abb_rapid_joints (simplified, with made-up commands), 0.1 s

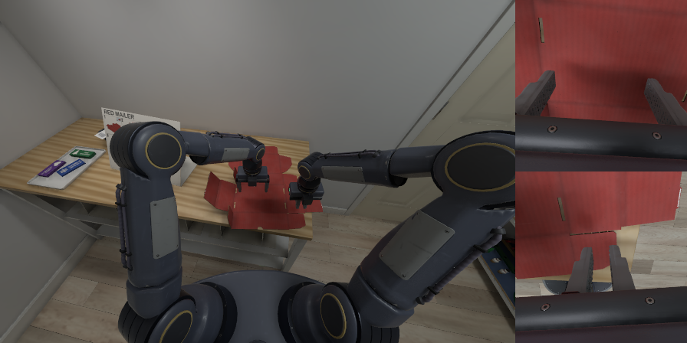R joints 0 24 14 116 -35 52 38, 395 -171 77, 0 -3 -100, -1 -100 3, 18. L joints -25 45 1 90 -23 57 40, 477 18 71, 0 0 -100, -1 -100 0, 100. Torso joints 457. Base. Head 0 49. Camera 51 -1 668, 66 0 -75, 0 -100 0
T_ROB_R: MoveAbsJ [-0.1,24.1,13.8,115.6,-35.3,51.8,38.4], v10, fine, tool0;
T_ROB_R: g_MoveTo 17.6;
T_ROB_L: MoveAbsJ [-25.0,45.2,1.5,89.6,-23.1,56.6,40.3], v10, fine, tool0;
T_ROB_L: g_MoveTo 100.0;
Set_torso [457.0];
Set_base [0.0,0.0,0.0];
Set_head [-0.1,48.6];

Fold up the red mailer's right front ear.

T_ROB_R: MoveAbsJ [3.7,20.4,11.8,121.0,-36.9,48.2,35.3], v300, fine, tool0;
T_ROB_R: g_MoveTo 0.0;
T_ROB_L: MoveAbsJ [-23.9,49.5,0.3,91.0,-24.1,50.6,40.8], v400, fine, tool0;
T_ROB_L: g_MoveTo 101.6;
Set_base [0.0,0.1,0.0];
